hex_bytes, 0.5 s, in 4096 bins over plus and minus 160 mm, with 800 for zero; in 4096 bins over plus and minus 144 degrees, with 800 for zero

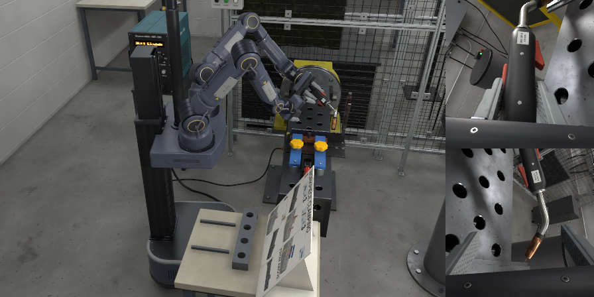R 352 940 1727, 70 45 55, 57 -82 -4, 100. L 457 970 1942, 64 34 -69, -59 79 -15, 39. Base. Camera 1177, -1 55 83, 100 2 0

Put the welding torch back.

85F6A94F884874789F17271D89070E75F80F72FFF1800800800
